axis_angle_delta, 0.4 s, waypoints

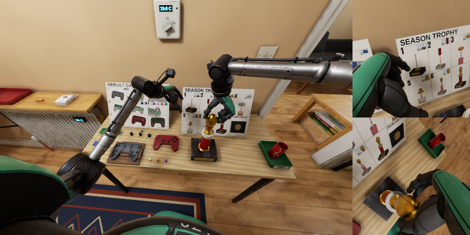R 484 -49 275, -12 35 -93, 28 -89 -36, 51, tips 15 12 124, 24 78 125, 6 79 126, -10 43 57, -22 41 52. L 548 105 280, 7 -58 -81, -99 -13 0, 59, tips 15 4 124, 15 -96 125, 6 -44 74, -10 -40 66, -21 -39 59. Base. Camera 98 19 630, 70 17 -70, 23 -97 -1

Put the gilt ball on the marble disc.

right position: 0.2 0.3 -0.1; rotation: 0.02 0.00 1.00 56.5; gripper: 5.4; thumb: 0.0 0.0 0.0; index: 0.0 0.2 0.0; middle: 0.0 0.2 0.0; ring: 0.0 -0.2 0.7; little: 0.0 -0.1 0.6
left position: 0.0 0.0 0.0; gripper: 5.8; thumb: 0.0 0.0 0.0; index: 0.0 0.0 0.0; middle: 0.0 0.0 -0.1; ring: 0.0 0.0 0.0; little: 0.0 0.0 -0.1
base: 0.0 0.0 0.0
